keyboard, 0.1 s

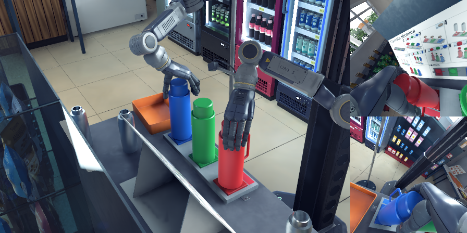R -19 633 1101, 0 100 0, 95 0 30, 87, tips 15 -5 124, 21 97 125, 4 97 125, -13 98 122, -28 97 106. L 131 635 842, 0 100 0, 37 0 93, 86, tips 15 4 125, 21 -98 125, 4 -97 125, -13 -98 122, -27 -96 106. Base. Camera 844, -3 55 83, 100 6 0

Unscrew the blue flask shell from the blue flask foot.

R> r3 e4 x1 L> d1 r3 w1 e4 x1
